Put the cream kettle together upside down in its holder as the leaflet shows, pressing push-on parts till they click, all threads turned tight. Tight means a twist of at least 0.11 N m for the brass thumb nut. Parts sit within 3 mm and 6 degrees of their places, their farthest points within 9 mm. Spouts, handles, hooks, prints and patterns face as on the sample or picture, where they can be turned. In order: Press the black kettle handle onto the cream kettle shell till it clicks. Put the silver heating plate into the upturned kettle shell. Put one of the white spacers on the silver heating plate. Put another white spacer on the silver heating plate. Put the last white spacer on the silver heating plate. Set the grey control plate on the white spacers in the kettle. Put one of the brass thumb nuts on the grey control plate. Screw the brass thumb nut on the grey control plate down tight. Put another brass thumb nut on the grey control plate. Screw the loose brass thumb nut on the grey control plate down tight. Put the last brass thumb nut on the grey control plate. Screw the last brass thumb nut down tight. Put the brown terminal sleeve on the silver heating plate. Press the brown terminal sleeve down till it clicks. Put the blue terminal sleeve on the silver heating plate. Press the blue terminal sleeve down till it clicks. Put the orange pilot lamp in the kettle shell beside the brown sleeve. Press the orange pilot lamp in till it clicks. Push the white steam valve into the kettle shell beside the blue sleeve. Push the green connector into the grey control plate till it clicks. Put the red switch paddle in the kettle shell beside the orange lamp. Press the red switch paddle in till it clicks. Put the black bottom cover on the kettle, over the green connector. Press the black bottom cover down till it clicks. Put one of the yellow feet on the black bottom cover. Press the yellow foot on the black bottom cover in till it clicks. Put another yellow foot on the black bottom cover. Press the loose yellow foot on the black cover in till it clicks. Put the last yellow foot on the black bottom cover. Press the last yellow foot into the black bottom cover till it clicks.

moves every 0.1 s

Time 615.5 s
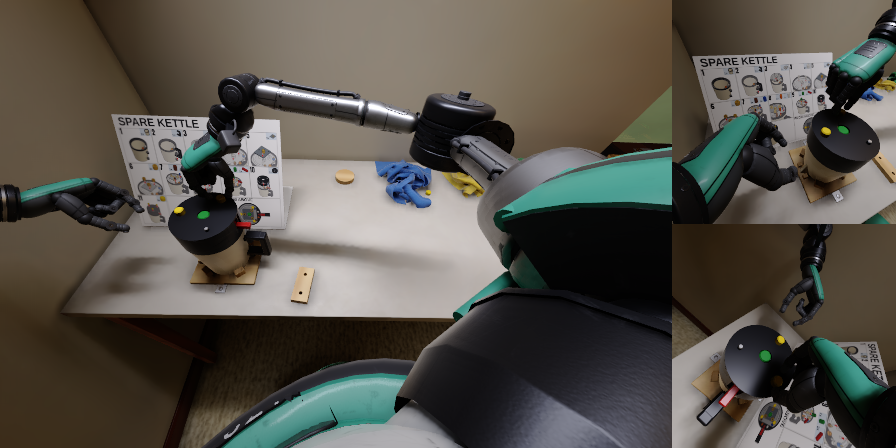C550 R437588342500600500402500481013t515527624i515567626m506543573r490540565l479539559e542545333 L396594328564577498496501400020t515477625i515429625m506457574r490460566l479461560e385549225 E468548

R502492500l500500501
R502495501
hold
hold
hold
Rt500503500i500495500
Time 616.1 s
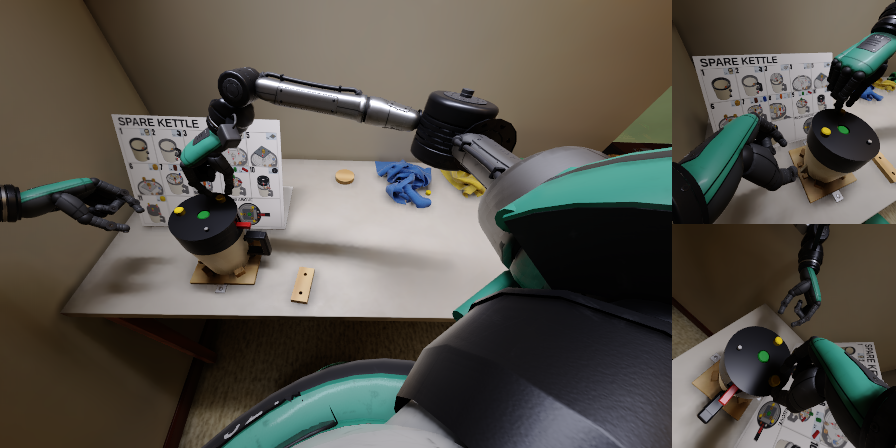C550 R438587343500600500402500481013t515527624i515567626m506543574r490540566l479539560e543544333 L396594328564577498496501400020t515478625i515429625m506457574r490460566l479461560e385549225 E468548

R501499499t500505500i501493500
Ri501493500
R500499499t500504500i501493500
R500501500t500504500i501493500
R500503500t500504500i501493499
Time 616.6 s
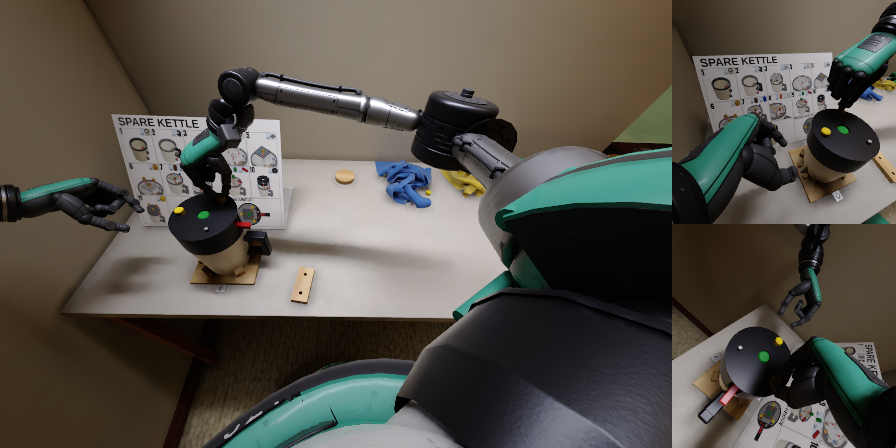C550 R438587343500600500402500481001t515534624i517556626m506543574r490540566l479539560e543544333 L396594328564577498496501400020t515477625i515429625m506457574r490460566l479461560e385549225 E468548

R500506500t500504500i501493499
R500507499t500504500
R501510500t499504500i499500500
R502514500t499505500
R502517501t500505500
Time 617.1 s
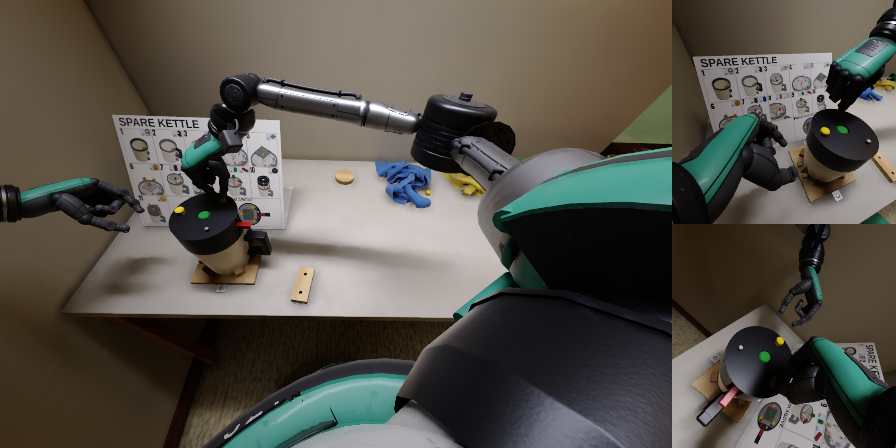C550 R437588343498600501402499481000t515538625i516552626m506543574r490540566l479539560e543546333 L396593328564577498496501400020t515477625i515429625m506457574r490460566l479461560e385549225 E468548

R502519501t500502499i500498499
R502520501t501505498i501495499m500500498r500500499l500500499
R502519501m500500497r500500497l500500497
R502514501m500500497
R503508501m500500497r500500497l501500497
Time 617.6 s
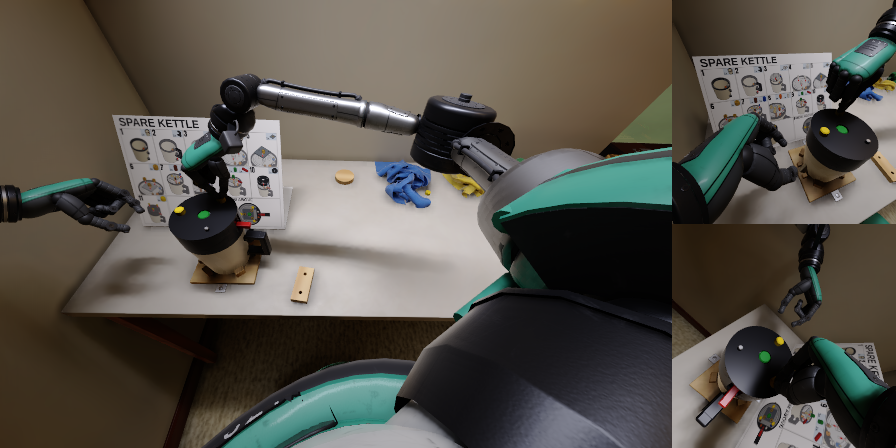C550 R437588343498600501402499481000t515538625i517551625m506544571r490540563l479539557e543546333 L396594328564577498496501400020t515477625i515429625m506457574r490460566l479461560e385549225 E468548

R502502501
R502497500
R501491500m500500498r499501499l500501499
R501487500t500505499
R501490500i500496499
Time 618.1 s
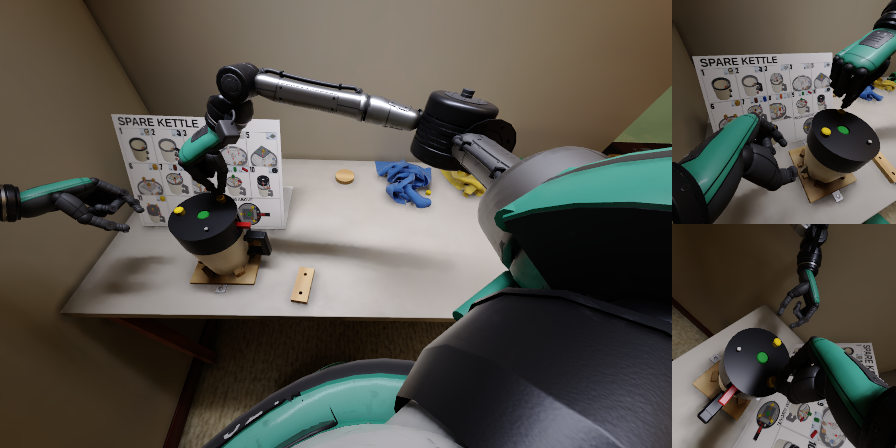C550 R438585342500600500402500481000t515539624i517551625m506544568r490541561l479540555e543544333 L396593328564577498496501400020t515477625i515429625m506457574r490460566l479461560e385549225 E468548

hold
Ri501495499
hold
R501500500
R508499502500502500500t500500499i499502500m500500502r500500501l500500501
R516500506500503500500t500490500i498514501m500500504r500500502l500499502e518497500
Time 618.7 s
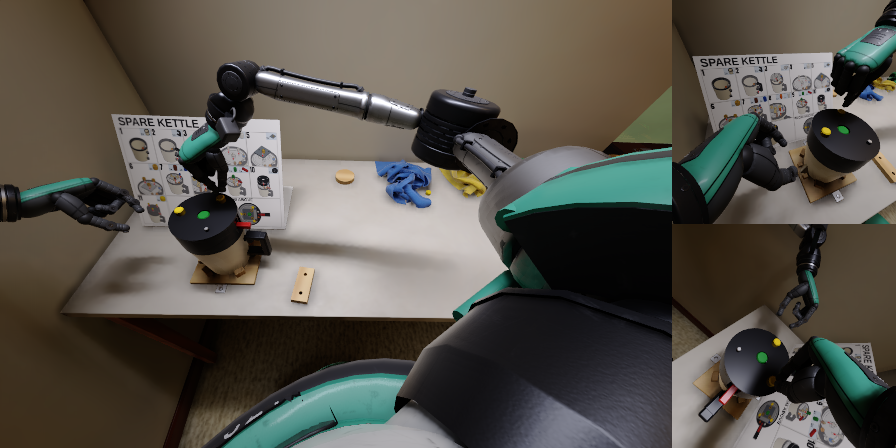C550 R439584343500600500402500482000t515539625i517550625m506543568r490541561l479540555e544544333 L396594328564577498496501400020t515477625i515429625m506457574r490460566l479461560e385549225 E468548

R527504511500505500500t501484500i498523501m500500506l501498503e526497500
R536508514500506500500t501484500i499520499r500500502l501499503
R544513517500508500500t500490500r500500502
R548513520500509501500r500500502
R551515520500509500500l500500501
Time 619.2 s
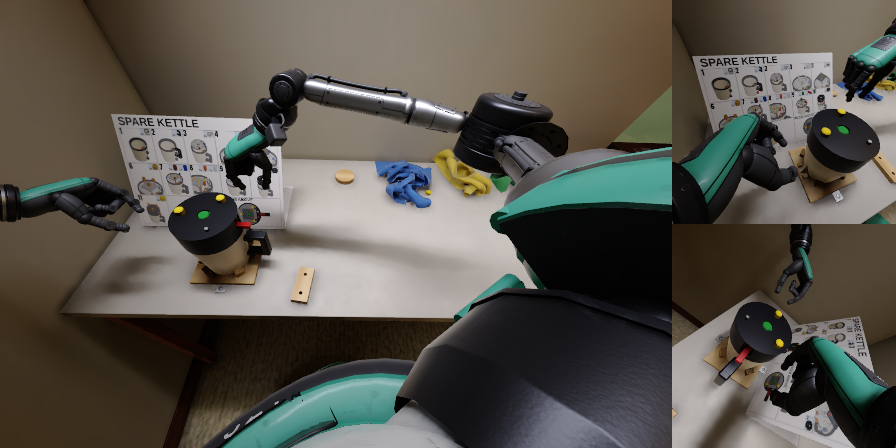C550 R457589351499600500400499494022t515522625i515572625m506543574r490541565l479539559e562544331 L396593328564577498496501400020t515478625i515429625m506457574r490460566l479461560e385549225 E468548

R552515520500509500500r500499501
R551515520499509500500r500499501
R551515520499509500500e538494483
R551516520500509499500e534492483
R551516521500509499500e531492482
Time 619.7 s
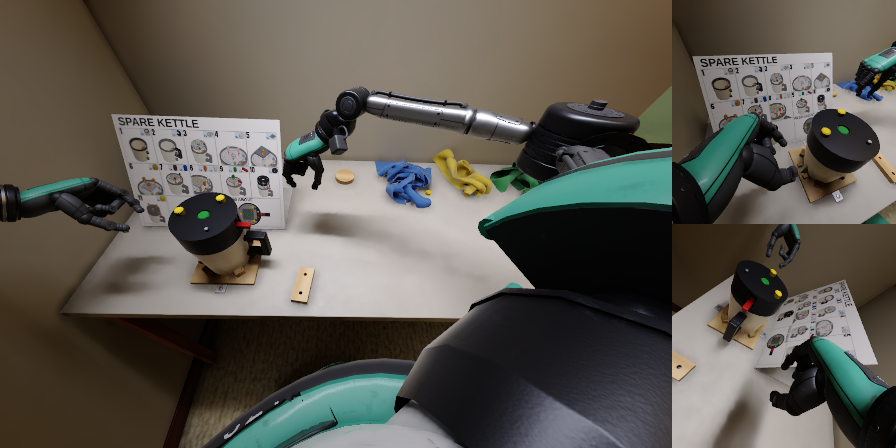C550 R484597361499600500401499511022t515521625i515573625m506543574r490540566l479539559e583543323 L396594328564577498496501400020t515477625i515429625m506457574r490460566l479461560e385549225 E468548

R551516520500509499500
R551514520500510500500
R552515520500510500500
R551515521500509500500
R551515520500509500500
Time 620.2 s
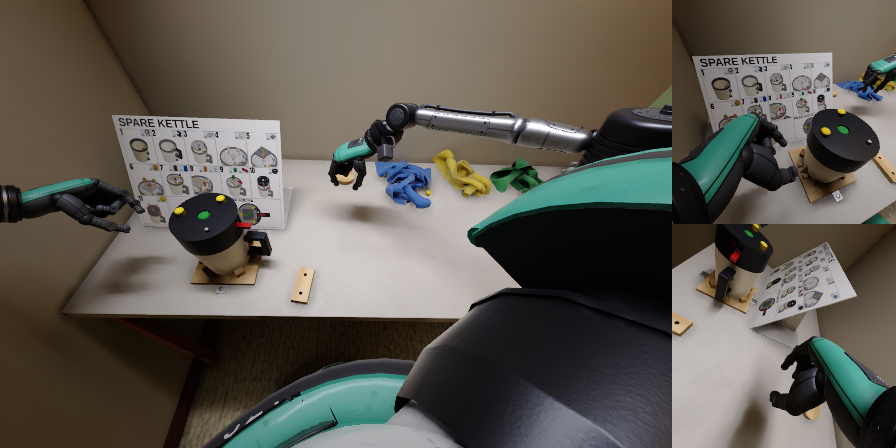C550 R510605372499600500404499527022t515521625i515573625m506543574r490540566l479539560e596540314 L396594328564577498496501400020t515477625i515429625m506457574r490460566l479461560e385549225 E468548

R551515520500509500500
R551515520500509499500
R551515520500509499500
R551515521500509500500
R551515520500509500500
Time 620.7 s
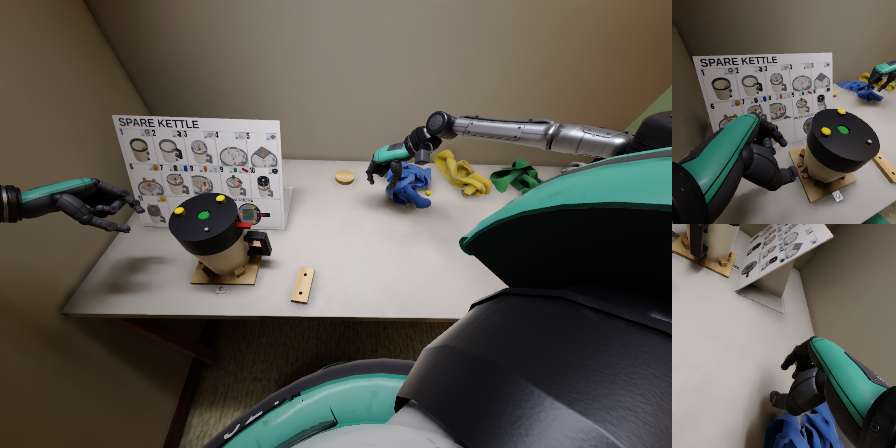C550 R536613383499600500410499543022t515521625i515573625m506543574r490540566l479539560e601537308 L396594328564577498496501400020t515478625i515429625m506457574r490460566l479461560e385549225 E468548

R551515520500509500500
R551515520500510500500
R551515520500510499500
R550515520500509499500
R547514519501508500500
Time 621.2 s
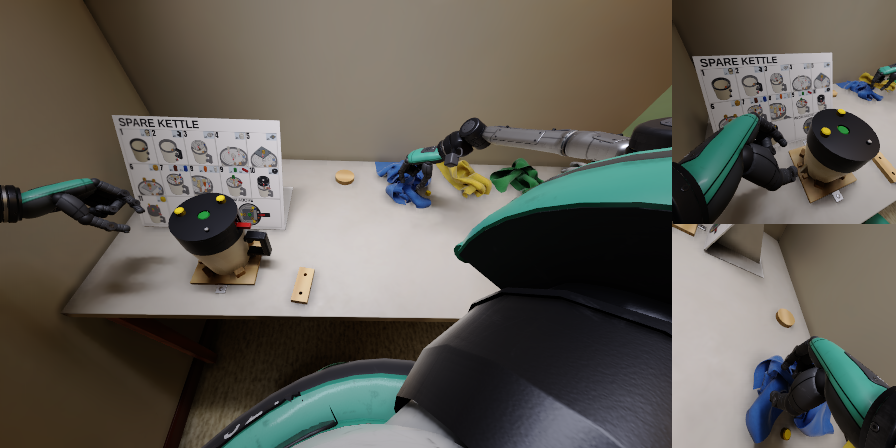C550 R563621394499600500418499557022t515521625i515573625m506543574r490540566l479539560e601539309 L396594328564577498496501400020t515478625i515429625m506457574r490460566l479461560e385549225 E468548

R543512517501508500500
R537510514500507499500
R531509512500506499500
R523507509500504500500
R516505506500503500500
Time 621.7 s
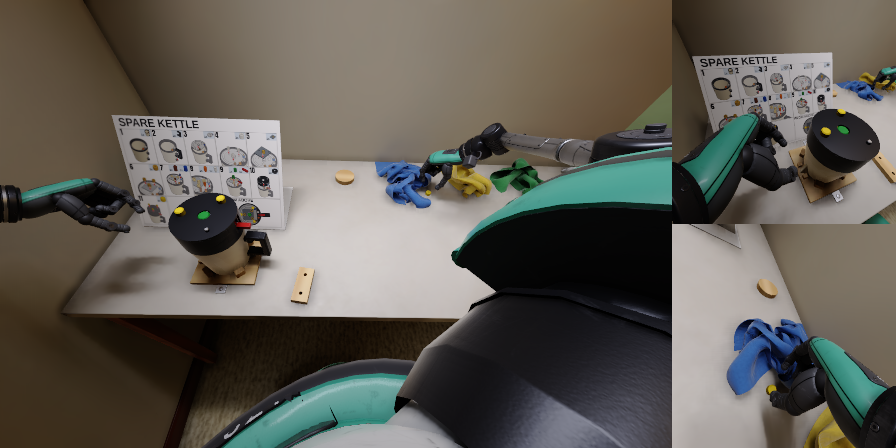C550 R580627401498600500425499566022t515521625i515573625m506543574r490540566l479539560e597545312 L396594328564577498496501400020t515477625i515429625m506457574r490460566l479461560e385549225 E468548

R509502503
hold
hold
hold
R500503501500497499500t500502499
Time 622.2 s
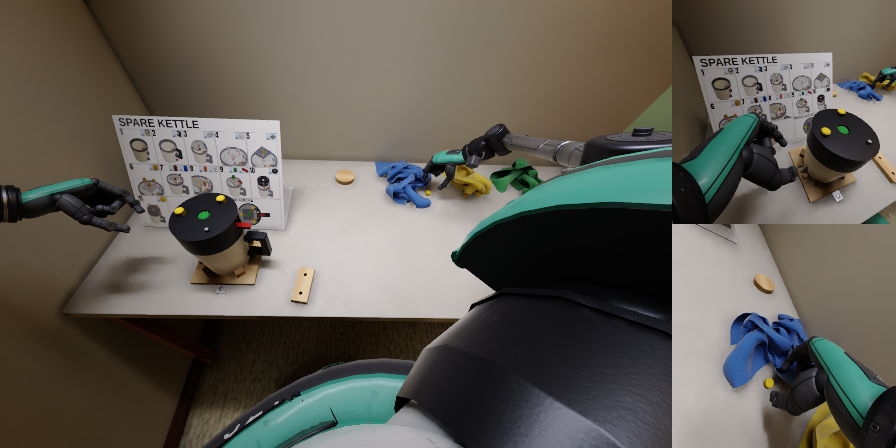C550 R583627402499600500426499567022t515521625i515573625m506543574r490540566l479539560e596546313 L396594328564577498496501400020t515477625i515429625m506457574r490460566l479461560e385549225 E468548

R500507501500495499500t501512498i501490499m500500499r500500499l500501499
R499511501501494500500t500501500i500499500m499500500r500501500l500501500
R499514500501493500500t501509498i501492498m500500499r500500499
R499515500500493500500t499495501i499503501m500500501r500500501
R499514501500494500500i499503501
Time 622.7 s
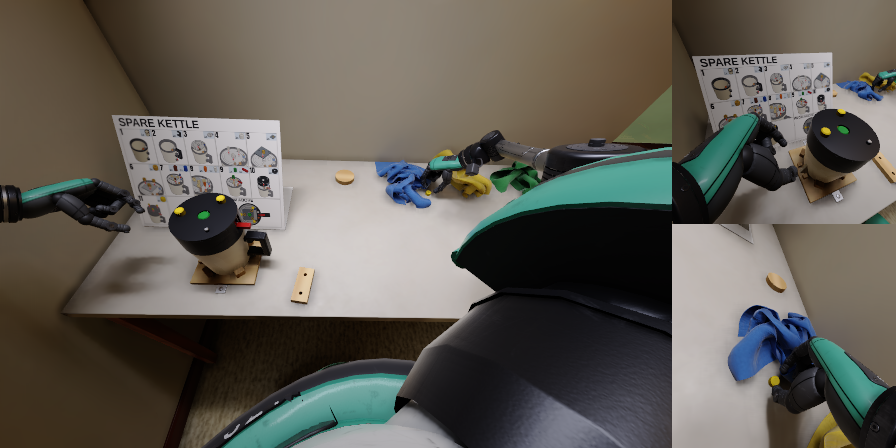C550 R583634403499600500419499558014t515527624i516568625m506543574r490540566l478539559e589552316 L396594328564577498496501400020t515478625i515429625m506457574r490460566l479461560e385549225 E468548

R499509501500496500500
Rt500498500
hold
hold
hold
hold
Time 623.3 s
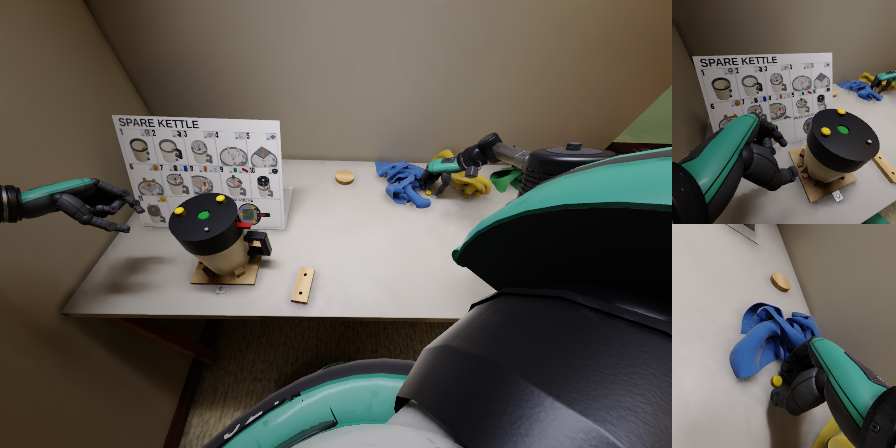C550 R582635403499600500417499556019t515523624i515571625m506543575r490540566l478539559e585555318 L396594328564577498496501400020t515478625i515429625m506457574r490460566l479461560e385549225 E468548

R500502500t500505500i500495500
R500503500
R500504499i500495500
R501503500t500504500i500495500
R500503500i500495500
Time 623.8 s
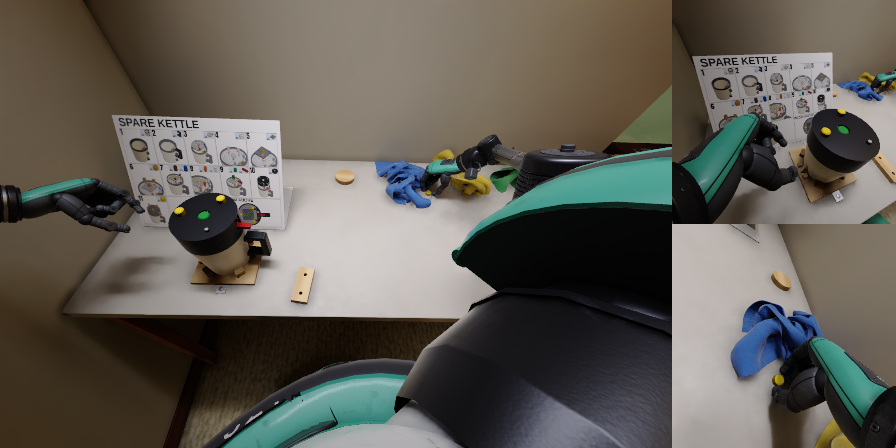C550 R583637403499600501417499556011t515528624i515565626m506543575r490540566l478539559e583556319 L396594328564577498496501400020t515478625i515429625m506457574r490460566l479461560e385549225 E468548

Rt500503500i500495500
R500501499t500503500i500494500
Rt500504500i501494500
Rt500501500i501496499
Rt500507498i501491497m500500498r500500498l501500499
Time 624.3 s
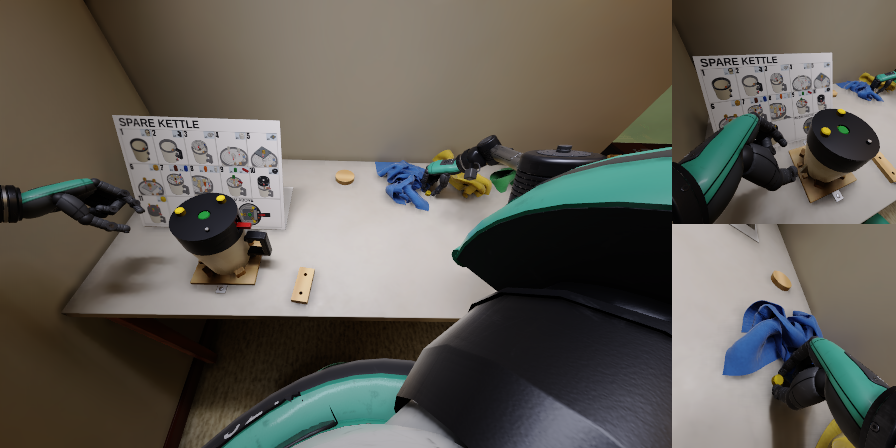C550 R582637403499600501417499556006t515531625i516560626m506543575r490540566l478539559e583557319 L396594328564577498496501400020t515478625i515429625m506457574r490460566l479461560e385549225 E468548

Rt501511497i502488496m500500497r500500497l501500497
Rm500500497
Rm500500497r500500497l501500497
Rm500500497r500500497
Rm500500497l500500498
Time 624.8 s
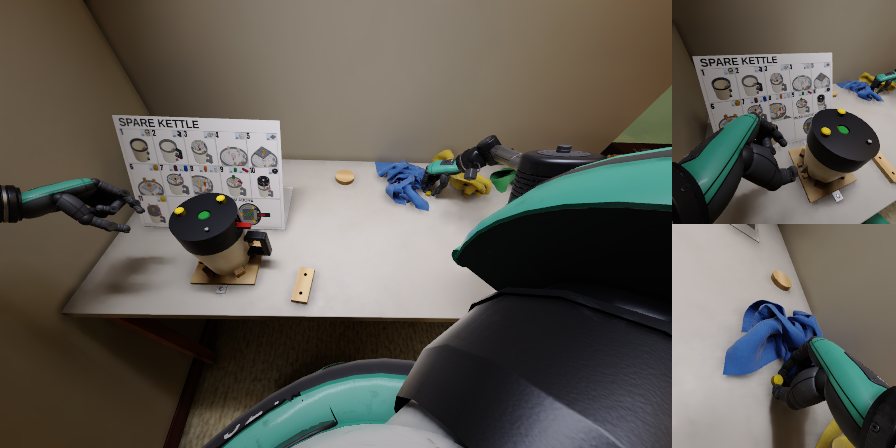C550 R582637403499600501417499556005t515531624i516559626m506544570r490540562l479540556e583557319 L396594328564577498496501400020t515478625i515429625m506457574r490460566l479461560e385549225 E468548

Rm500500497r500500497l500500498
R500500500
R499495500m500500497r500501497l500501498
R497488499
R494479497t501508498i501493498m500500497l500501498
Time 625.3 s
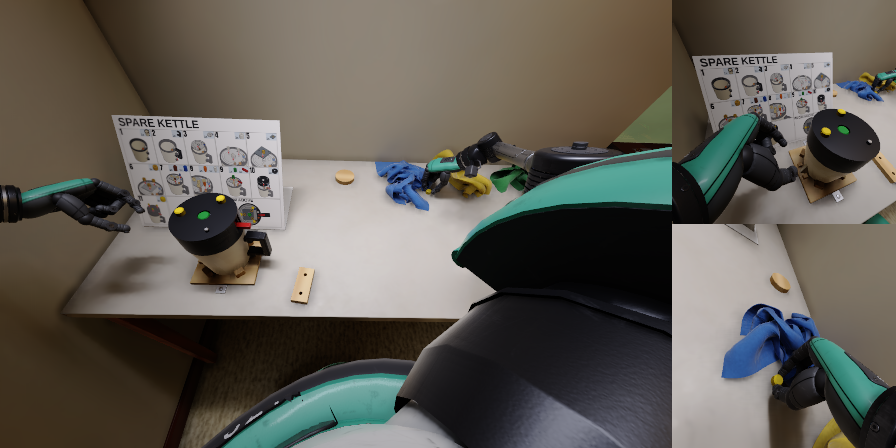C550 R581634403499600500417499556006t515531624i516559626m506544566r490541558l479541553e586554318 L396594328564577498496501400020t515478625i515429625m506457574r490460566l479461560e385549225 E468548

R488471493501499500500t500506499i500494499m500500499r500502500l500501500
R481464489501498500500m500500501r500501501l500500501
R476458487500498500500m500500502
R473456486500497500500m500500502r500500502l501499502
R472455486500497501500
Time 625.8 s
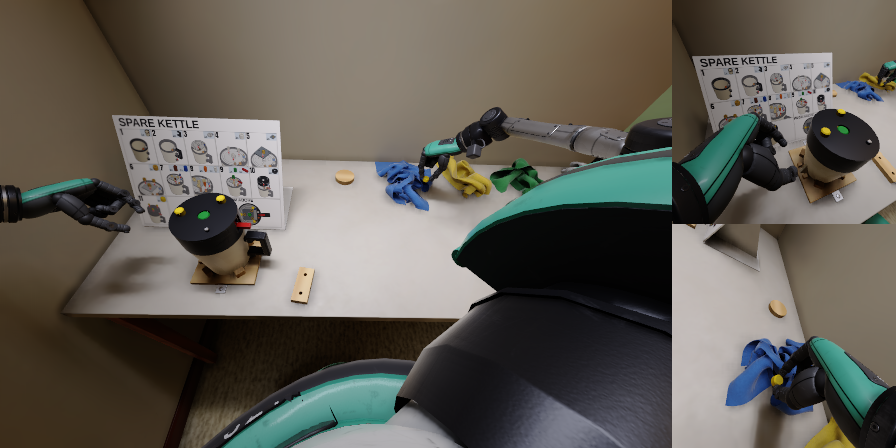C550 R571614397501600502415500553006t514531625i516559626m506544567r490542560l479540554e601539309 L396594328564577498496501400020t515477625i515429625m506457574r490460566l479461560e385549225 E468548

R472455486499497501500t501508498i501492497
R472454486499497501500r499500499l500500499
R472455485500497500500t502510498i502491497m500500499
R470456485500497500500t502511497m500501498r500501498l500501498
R466462482499496500500i502490497m500500497r500501498
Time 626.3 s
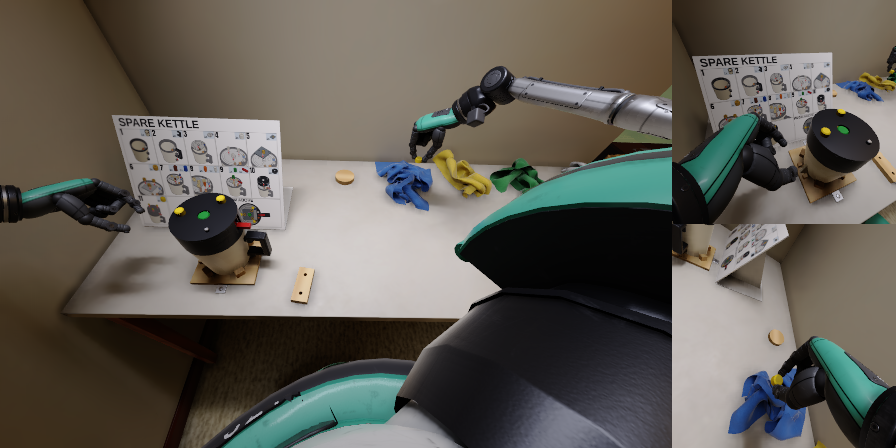C550 R556591389500600502413500549006t515531625i516559626m506545566r490542558l478541553e606530302 L396594328564577498496501400020t515477625i515429625m506457574r490460566l479461560e385549225 E468548

R461470480499496501500m500500497r500501498l500501498
R457482477500496501500t501509498i501491497m500500498
R454492475500495500500t501508498i501492497
R452498474500495500500t501505498i500494498m500500501r500500501l501500501
R452500474499495501500m500500503r500499502l501499502
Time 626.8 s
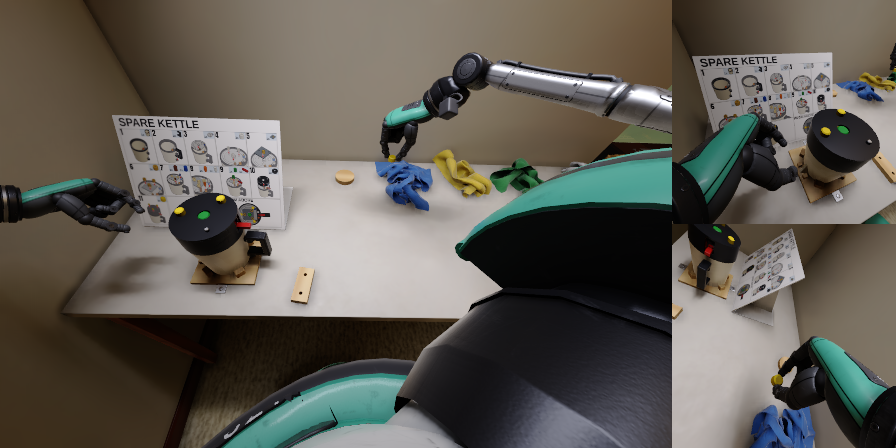C550 R533585376500600502409500541006t515531624i516559626m506544564r490543558l478541552e607528301 L396594328564577498496501400020t515477625i515429625m506457574r490460566l479461560e385549225 E468548

R452500474499495501500
R452501474500495500500m500500503r500499502l500499502
R452500474500495500500
R452500473500495501500
R452500473500495501500
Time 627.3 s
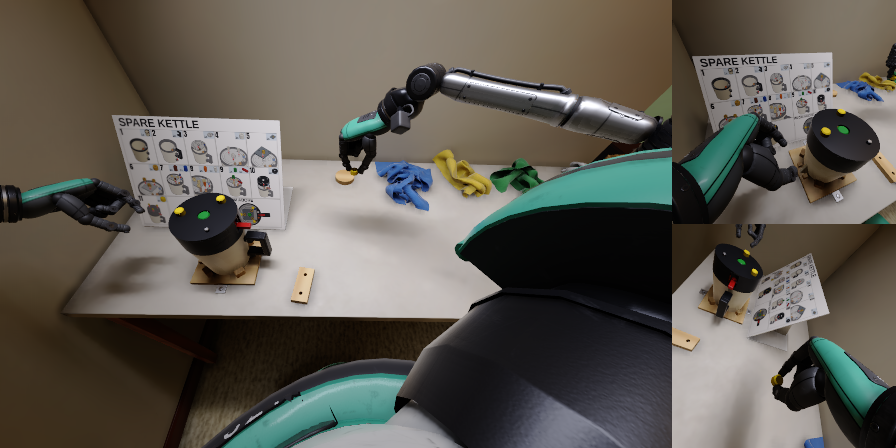C550 R509585362500600501406499533006t515531624i516559626m507544567r490541560l478540554e602534307 L396594328564577498496501400020t515477625i515429625m506457574r490460566l479461560e385549225 E468548

R452500474500495500500e481516520
R452500474500495500500e477514522
R452500474500495500500
R452501473499495500500
R452500474500495500500
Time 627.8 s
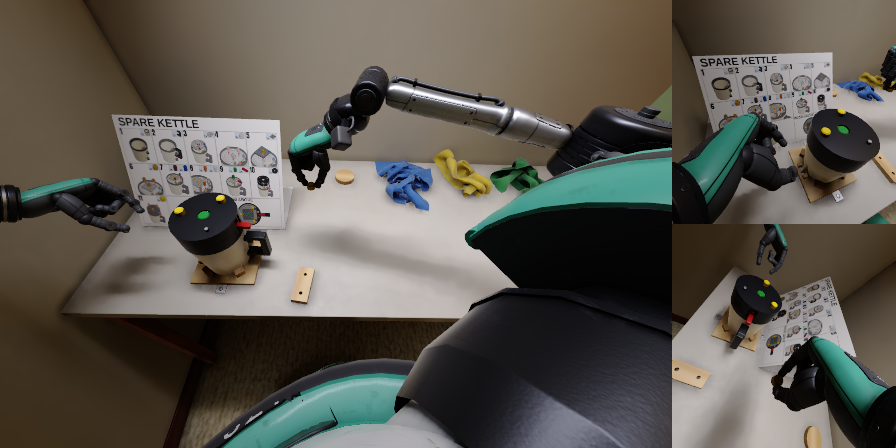C550 R484585348500600500403500525006t515531624i516559626m507544568r490541560l478540554e590542318 L396594328564577498496501400020t515477625i515429625m506457574r490460566l479461560e385549225 E468548

R452500474500495500500
R452500473500495500500
R452500473500496501500
R453500474500496501500
R453501474500495500500e456510512
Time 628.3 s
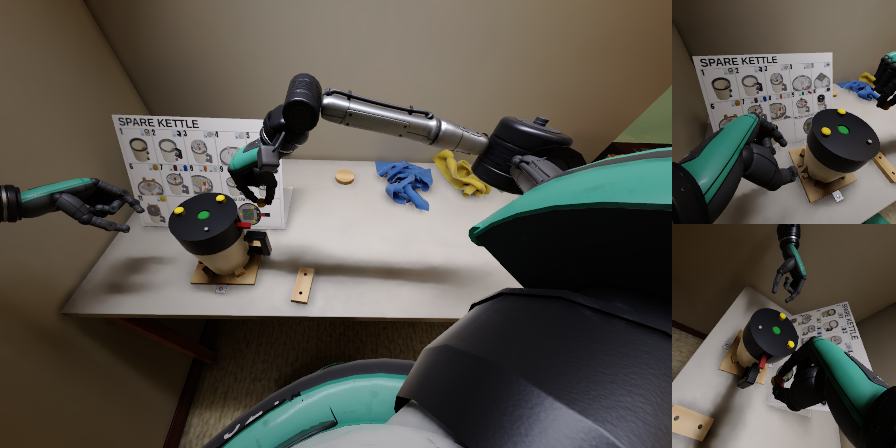C550 R459585335500600500401500516006t515531624i516559626m507544568r490541560l478540554e569551328 L396594328564577498496501400020t515477625i515429625m506457574r490460566l479461560e385549225 E468548

R454503474500495500500e455507510
R458504476500496501500
R464505480500496501500t500507499
R471504484500497500500t500506499
R477504487501498500500
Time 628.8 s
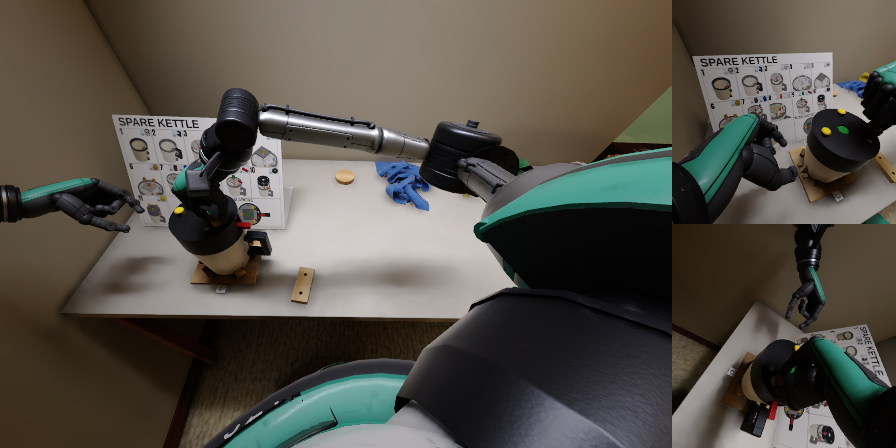C550 R440588324501600500400501510006t514531624i516559626m507544568r490541560l478540554e549554330 L396594328564577498496501400020t515477625i515429625m506457574r490460566l479461560e385549225 E468548

R484503491t501506499
R490502494500499501500
R495500497
hold
hold
hold
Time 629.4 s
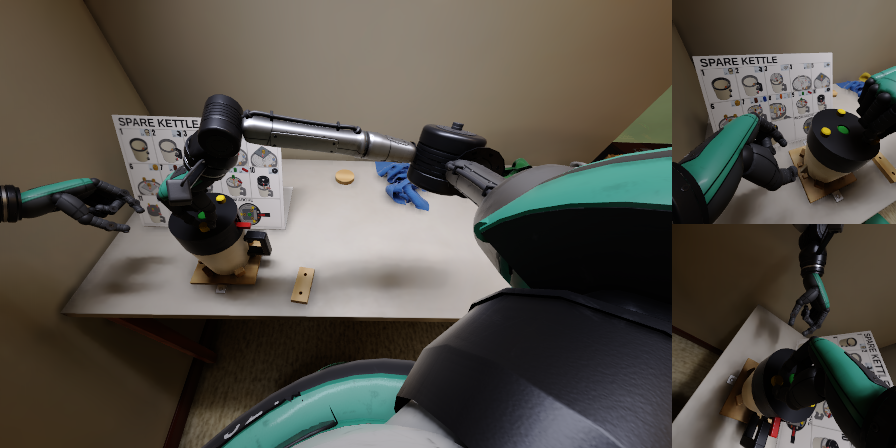C550 R436588322500600501400500508006t514531625i516559626m507544568r490541560l478540554e544555330 L396594328564577498496501400020t515478625i515429625m506457574r490460566l479461560e385549225 E468548

hold
R500500501
R500501501
R500502501
R501503500
R501504500
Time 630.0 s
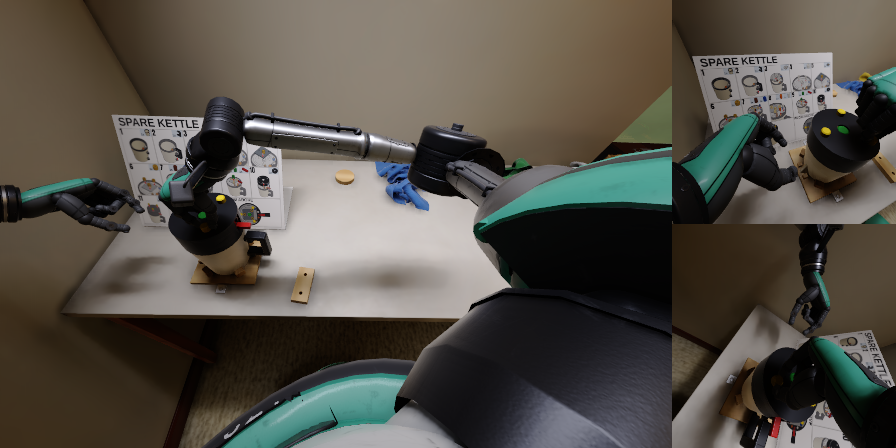C550 R437589322500600501400500508006t514531625i516559626m507544568r490541560l478540554e544556330 L396594328564577498496501400020t515477625i515429625m506457574r490460566l479461560e385549225 E468548

R500504499
R500504500
R500503500
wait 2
R500500500t500504499i500497499
Rt501500500i500499500
R500499500t500499500i500501500
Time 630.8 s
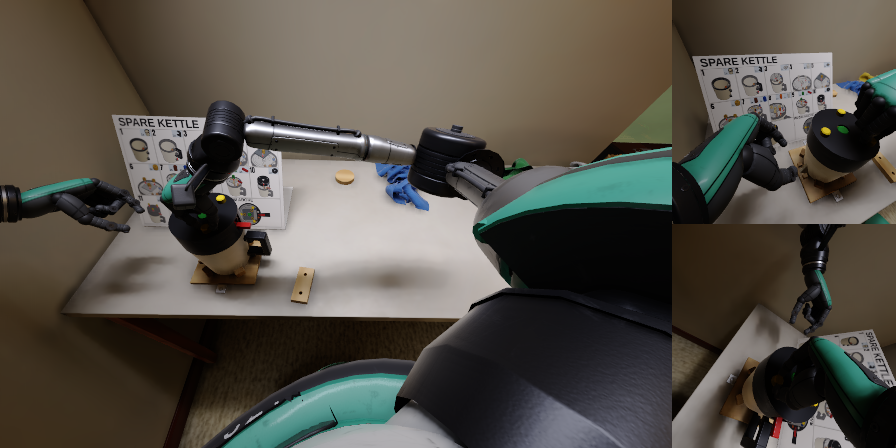C550 R436590322500600501400500508007t514530625i516560626m507544568r490541560l478540554e544556330 L396594328564577498496501400020t515477625i515429625m506457574r490460566l479461560e385549225 E468548

R500498500t500498500i500502500
R500495500t500498500i500502500
R501491499t500497500i500503500
R502491499t500496500i499506500m500500502r500500502l500500502
R502493499t500498500
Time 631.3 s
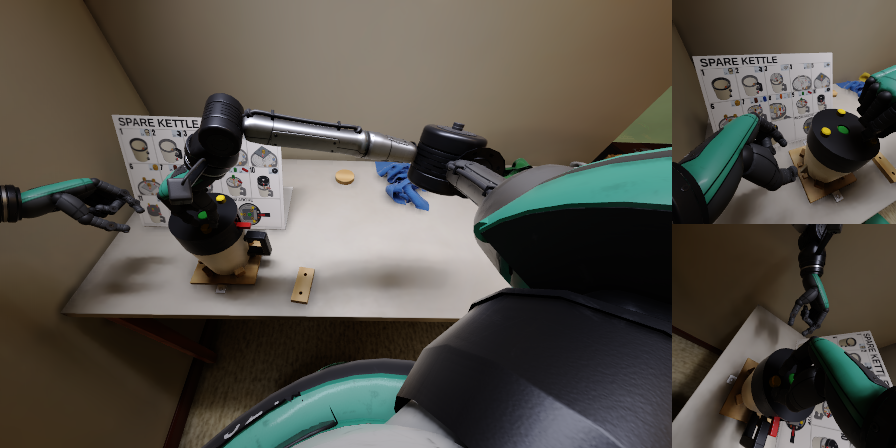C550 R437588322500600501400500508013t514527625i516563626m507544568r490541560l478540555e544555330 L396594328564577498496501400020t515478625i515429625m506457574r490460566l479461560e385549225 E468548

R501497499499500500500t501500500m500500502
Rm500500502r500500502l500500502
Rm500500502
Rm500500502r500500502
Rt500505500i501495500m500499503r500499503l501499502
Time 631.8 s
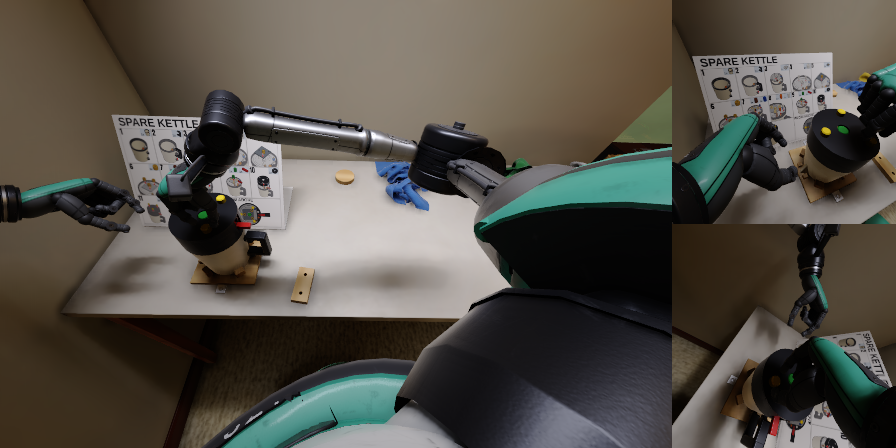C550 R437587322500600500400500508014t515527625i515567626m507544572r490541564l478540558e544555330 L396594328564577498496501400020t515477625i515429625m506457574r490460566l479461560e385549225 E468548

R500499500t500507500i501493500
Ri501493500
Rt500506499i501493499
R501500500501500500500t500506500i501493500
R501501500t500505500i501494500
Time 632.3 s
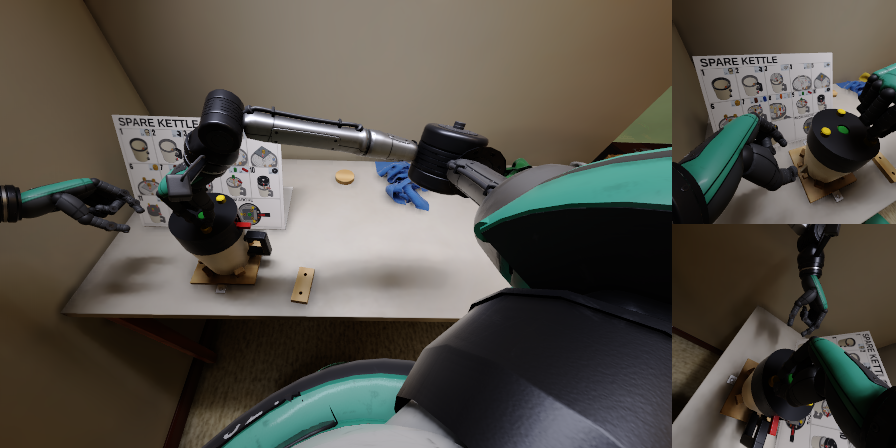C550 R437587322500600501400500508000t515536625i517556626m507543574r490540566l479539559e544555330 L396594328564577498496501400020t515478625i515429625m506457574r490460566l479461560e385549225 E468548

R500503500t500504500i500494500
R500506500t500506499
R500508500t500502499i500497499
R501510500t500504498i501495498m500500498r500500498l500500499
R501514500m500500497r500500497l500500498
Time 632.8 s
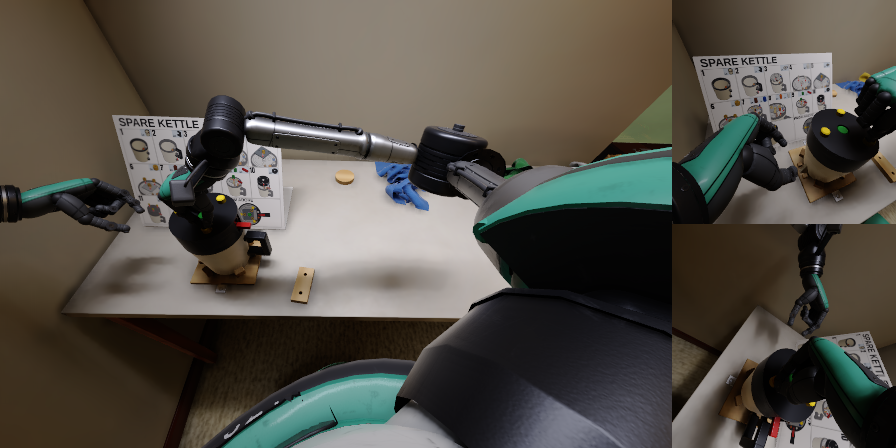C550 R436588322499600501400498508000t515539624i516552626m507543573r490540565l479539559e544556330 L396594328564577498496501400020t515477625i515429625m506457574r490460566l479461560e385549225 E468548

R502517500m500500497l501500497
R502519500m500500497r500500497
R503520500
R503519501m500500498r500501498l500501499
R502514501
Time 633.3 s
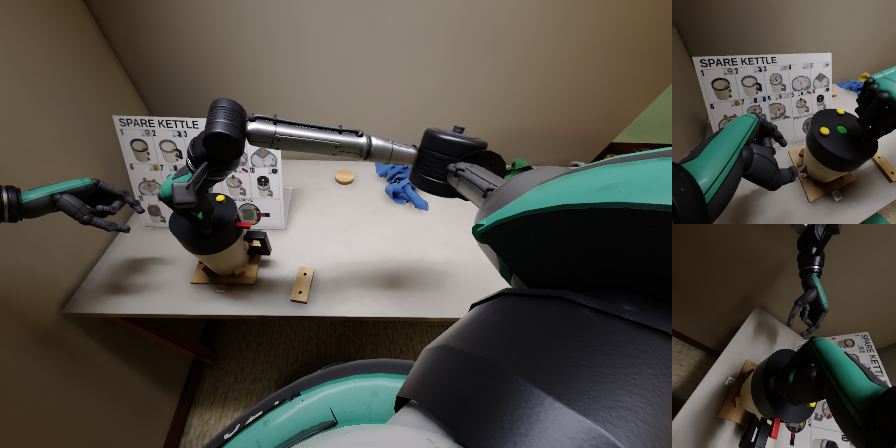C550 R436589323497600501400497508000t515539624i517552625m507543569r490541561l479540556e544556331 L395594328564577498496501400020t515477625i515429625m506457574r490460566l479461560e384549226 E468548

R502508501e501498501
R502503500
R503497500
R502491500l500500499
R502487500
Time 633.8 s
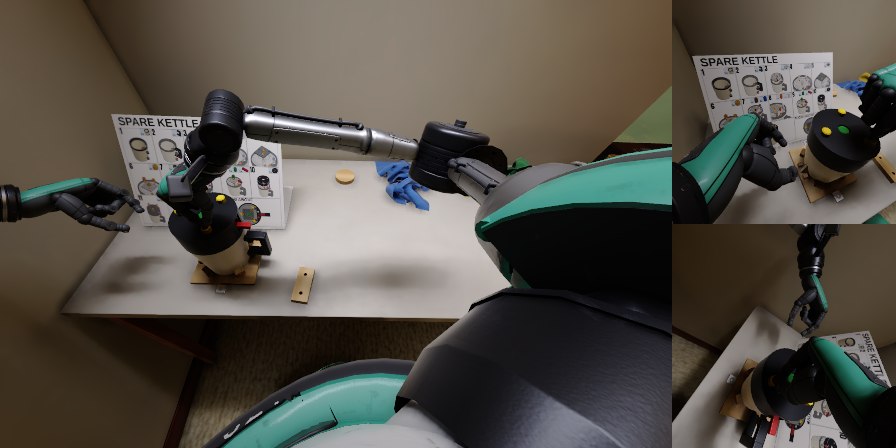C550 R437586322500600501400500508000t515540624i517551625m507543569r490541561l479540555e544554330 L396594328564577498496501400020t515477625i515429625m506457574r490460566l479461560e385549225 E468548

R500490500
R500496500
hold
hold
R505495500t500501500i500499500l500500501
